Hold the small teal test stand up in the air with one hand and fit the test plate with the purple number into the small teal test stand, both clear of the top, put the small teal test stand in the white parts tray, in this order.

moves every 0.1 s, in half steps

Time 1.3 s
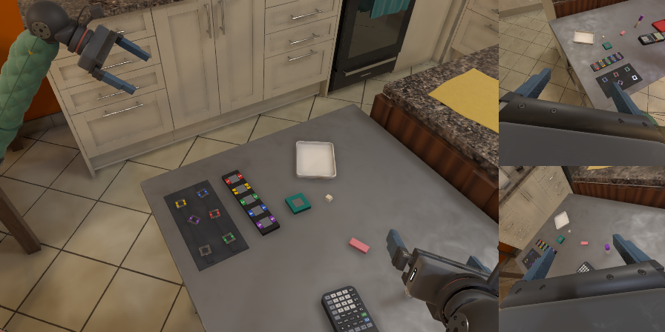C546 R569624329515554583595516472110e516586165 L435626451580560499489514402110e309686440

R497496498 L497498498
R498498499
Re509490508 Le501500498
Re509482508 L498498499e499498495
R497496498e509474508 Le493494492
Re511468509 Le493494489
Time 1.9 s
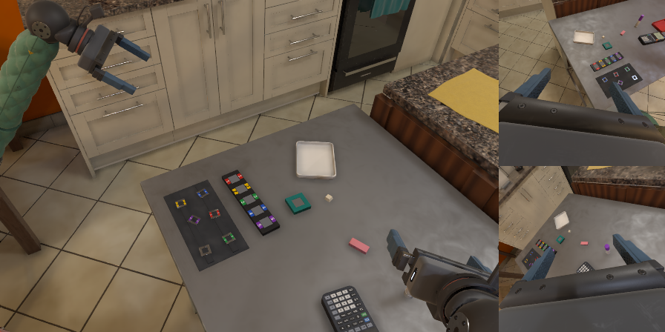C546 R569624329515554583595516472110e517584165 L435626450580560499489514402110e308685439

Re513462510 L496500500e491492488
Re515458511 Le489490487
Re515456511 Le487488486
Re515454513 Le490484485
Re515456513 Le490486485
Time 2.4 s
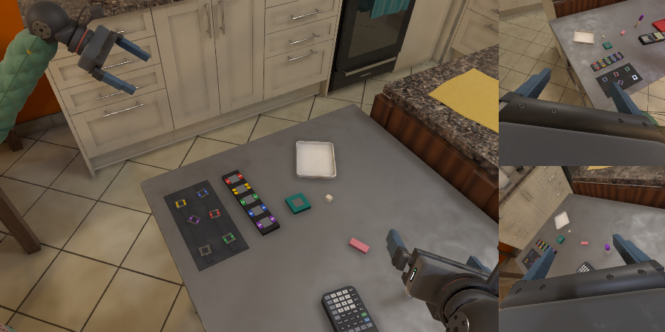C546 R569624329515554583595516472110e518574166 L435626451580560499489514402110e304682436

Re515458513 Le492486486
Re515460513 L498496499e494488487
R497496498e515466513 Le494488490
Re514472512 Le495490493
L497498498
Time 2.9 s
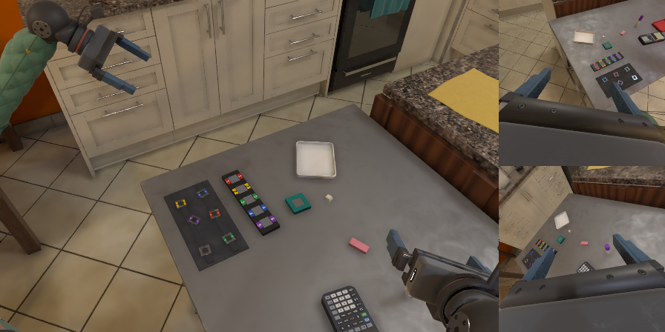C546 R569624329515554583595516472110e520565167 L435626451580560499489514402110e301678433

hold
hold
R498494499
hold
hold
R485506519504492500500 L504512484500502500500
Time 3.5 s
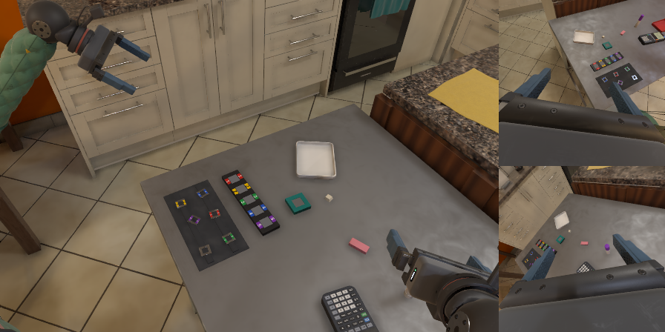C546 R569624329515554583595516472110e520565167 L435626451580560499489514402110e301678433

R470518540507484500500 L513530466497504501500
R456532565512476500500 L526552446496506502500
R448538579515470502470 L532564436496508502460
R441540586515468502500 L534570429496510502460
R439540587516466500500 L532570428496510502460
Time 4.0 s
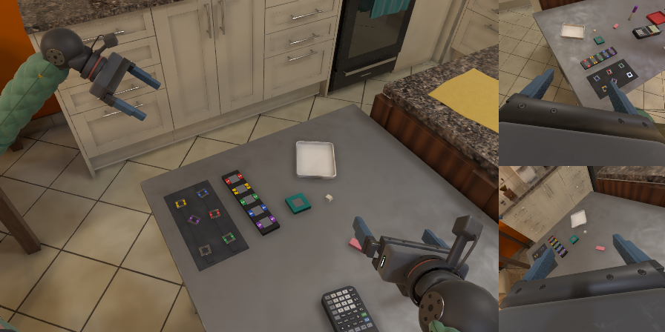C546 R559633345496545589598519495102e538587174 L443640437578562493483511402089e303686429

R437542586514468499500 L529568429496510502463
R439546587513468498500 L530572427495510504500
R448552583509472496500 L532570428496510502500e529548470
R456556581503476495500 L534570429495508501500
R460564578496480491500 L533570427495508501500
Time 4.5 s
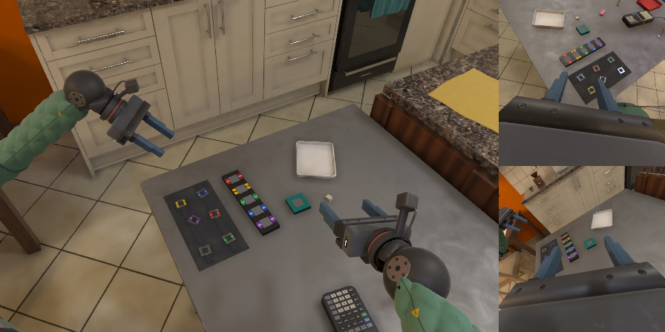C546 R545647368472538588596516523080e559608194 L452659419576563484474506404052e308698422

R466570575492484486500 L531568430496510502500
R470572573490486485500 L532568428495510504500
R473574572488486484500 L534566429495508504500
R473576575487486483500 L530564432496508502500
R474576573486488485500 L526556443497508501500
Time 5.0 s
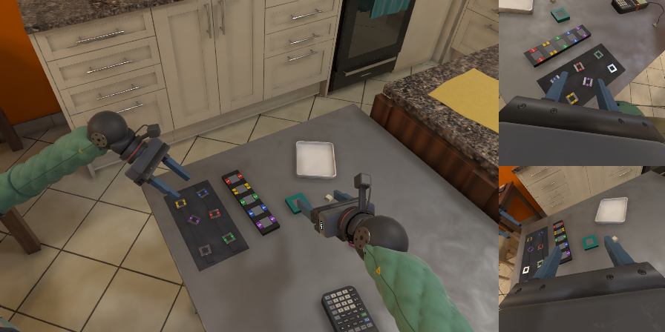C546 R538667388466549580593507535080e572620220 L461677401572565476467502406052e314708415

R475570568487490486500e530558605 L520544454497506501500
R476562562489490487500e523548596 L513530466497504501500
R482546547491492488500 L505514480
R486532533493494492500 L500504493
R493514517
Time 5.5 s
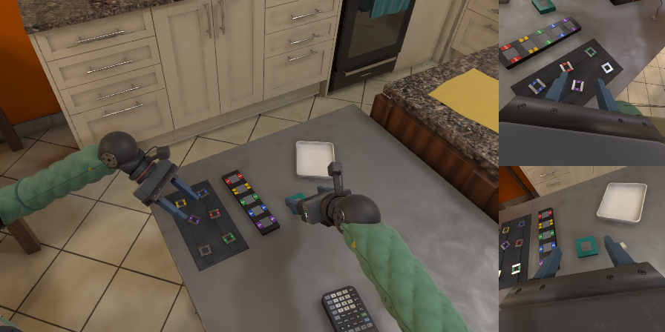C546 R533682402465560572590501543080e577631240 L464685394571565472464500407052e316712411

R495502504499500497500
hold
hold
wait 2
L498496499
R497494498
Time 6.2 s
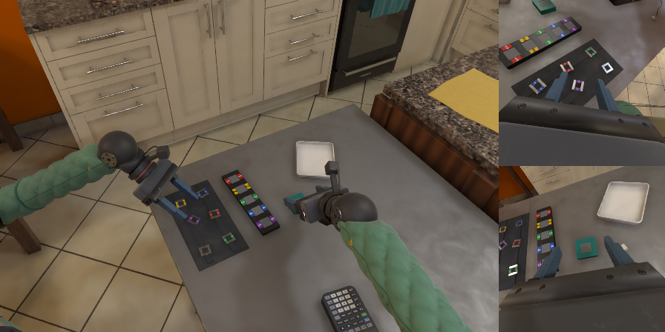C546 R533683403466560572590500543080e577631241 L464684394571565472464500407052e316712411

hold
L497496498
hold
hold
R497528510500500500484 L503524499490504506480
R496556519 L510548499481506510500
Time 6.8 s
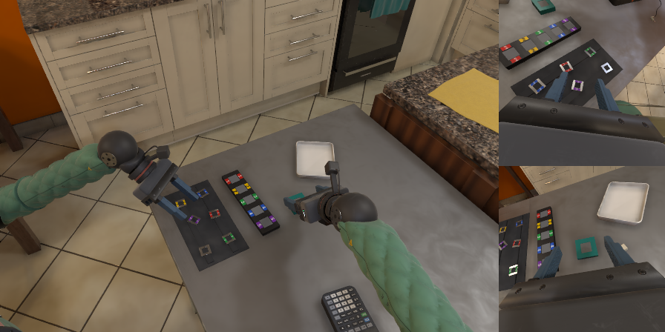C546 R532684403466560572590500543080e577632242 L465686394570565471463498407046e317712411

R496562516 L509550501483506509500
R497540505 L503532499491502504500e505516487
R497520498 L497516498497500501500e502512489
R498510496 L495508497e502508492
hold
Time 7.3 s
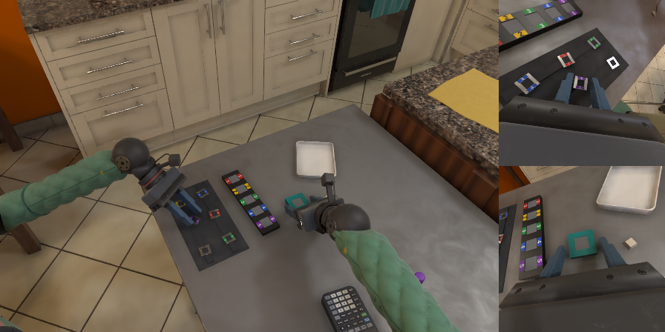C546 R532694405466560572590500543064e577636245 L466694394567565463461488409032e317715408

hold
hold
hold
R496496500500500500479 L498498499500500500491
hold
hold
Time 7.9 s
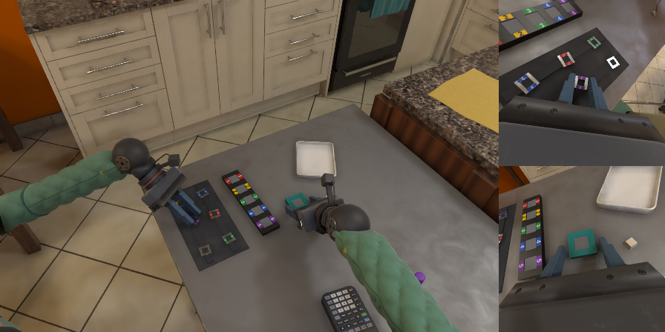C546 R532695405466560572590500543062e577636245 L466694394567565463461488409025e317716408

R498496499 L498498499
R498492499 L498494499
R498474499 L498476499
R494450499 L498454499
R475430495500494500500 L502428501502502501500
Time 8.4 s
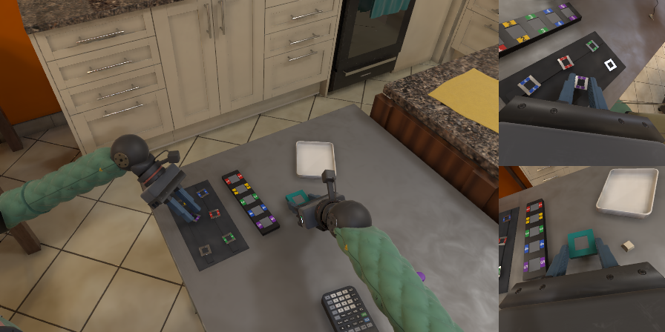C546 R532690405466560572590500543049e577635244 L466690394567565463461488409025e318714410

R450426490500484500500e504484509 L510414503502504501500
R423436486500474500500 L529414514506512501500
R408454484500468500500 L547428522509518501500
R398468481502466501500 L559438529512524500500
R400474482502466501500 L564450530513526501500
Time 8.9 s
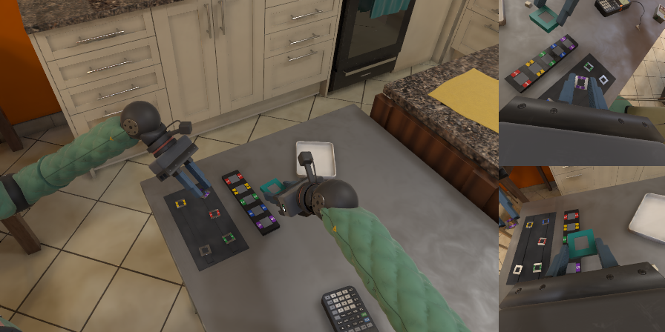C546 R514677402451560563579500561049e578633247 L475671398562568460450493413025e335702422

R403476481500466500500 L567460524513524501500e593450530
R413478483500470500500 L563474515511520502500e584462518
R433482485500476500500 L547494499506512501500e560482504
R449486489500482500500 L529506489
R470490492 L511510488
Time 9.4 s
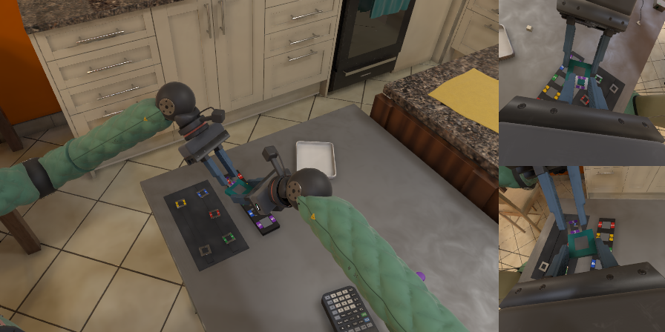C546 R494673398438560550562500578049e578636255 L489667401554572456438499422025e352693426

R488494498
R498496499
hold
hold
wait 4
L503502490507500495500
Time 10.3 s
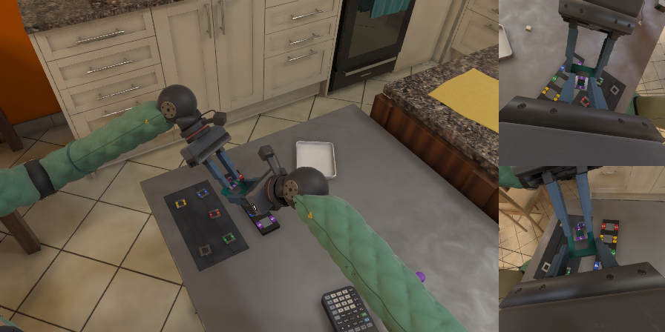C546 R493672398437560549561500579049e578636256 L490668401555572456438499421025e352694426

L511506485515502490500
L510506487
L504504493
L500502496
L498500496
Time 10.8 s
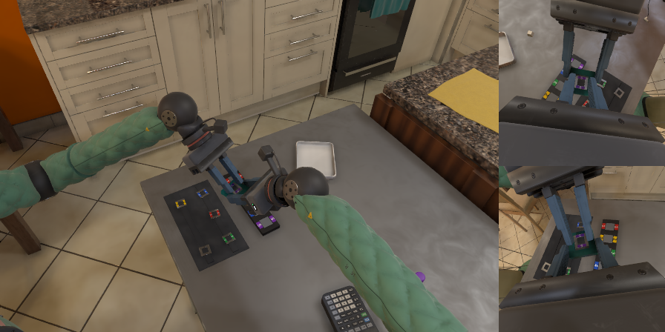C546 R493673398437560549561500579049e578636256 L492670398557572461438507422025e352695425

L498498496496500502500
L499500497494500503500
hold
hold
L499498497
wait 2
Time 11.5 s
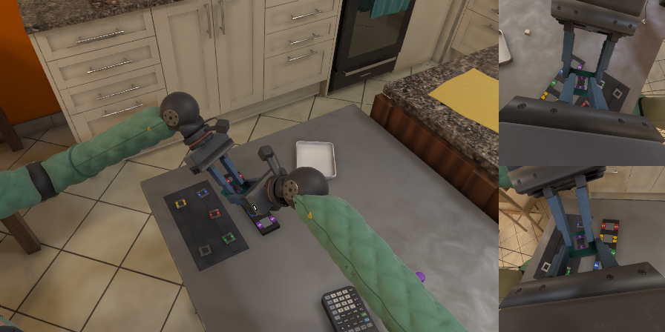C546 R493673398437561549561500579049e578636256 L492670398556572458438503422025e353695425

hold
L499498497
L501500498
hold
L499500497
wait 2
L499498497500500500504
hold
L497496501
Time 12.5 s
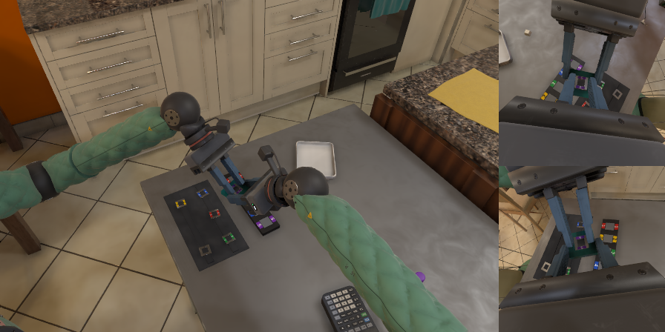C546 R493673398437561549561500579049e578636256 L493670398556572458438503422028e354695425

L492488502
L491486504
L493488500
hold
hold
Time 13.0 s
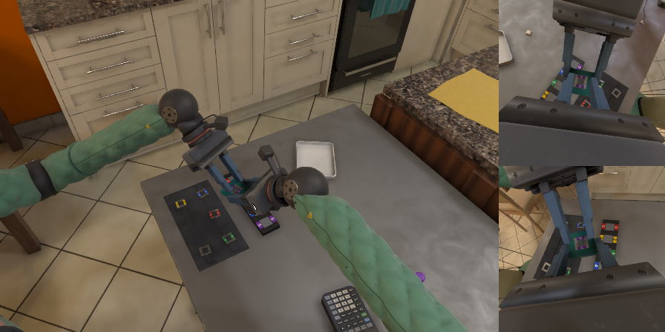C546 R493672398437560549561500579049e578636256 L492669398556572458438503422029e353694426

hold
L485478510
R499498502 L469456522
R514500515500506500500 L449438537e477474519
R533502531500514500500 L436434544e469472522
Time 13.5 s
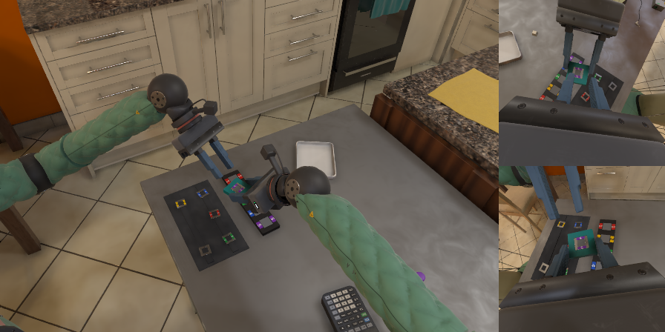C546 R495673400438560550563500577049e578636256 L485660404556572458438503422029e350691428

R553506549500522500500 L443444539e470476520
R568510562500526500500 L459462527e480482514
R573510565500528500500 L481482512e494492506
R577510567500530500500 Le502496501
R576510564500530500500 L497496498
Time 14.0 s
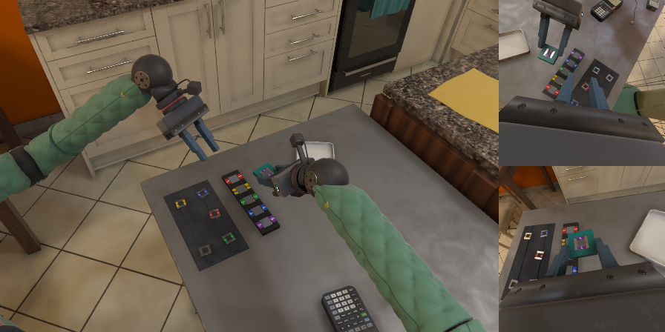C546 R514676416451560563580501560049e578637260 L478654409556572458438503422029e344687432

R575510566500530500500
R573510565499530497500
R575514566499530497500e499508546
R575516566501530498500
R576520564500530500500
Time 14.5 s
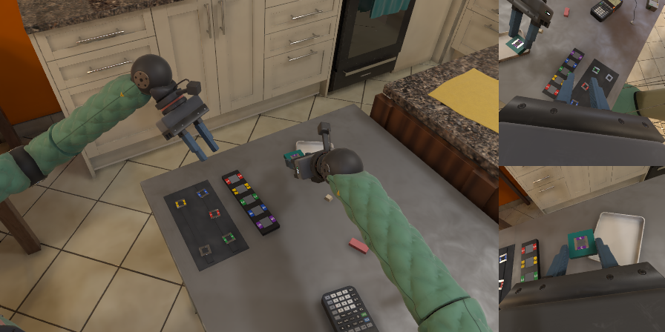C546 R534681434469561573593501538049e578639269 L478653409556572458438503422029e344687432

R568522558500528500500
R559522550501524498500
R546516540501520498500
R534508529501514498500
R517502514500508500500
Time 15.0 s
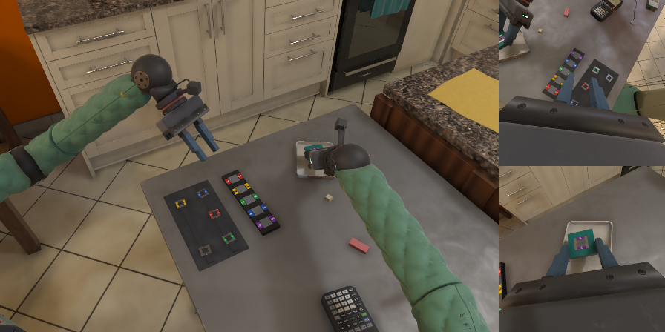C546 R547686445483561577598501521049e577642277 L478653409556572458438503422029e344687432

R502498504500504500500
hold
hold
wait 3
R496494500
hold
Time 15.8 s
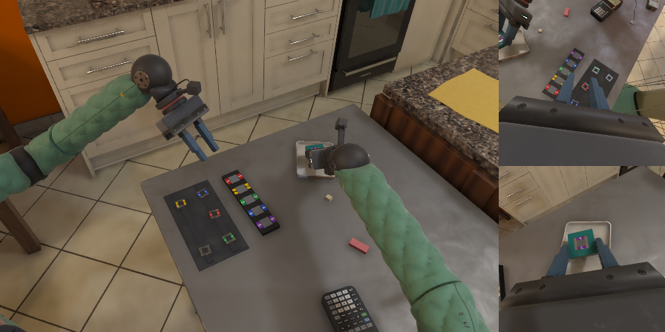C546 R547687445483561577598501520049e577643278 L478653409556572458438503422029e344687432

hold
R497496498
hold
R497506498
R497524498
R498532499e497512514
R498526499
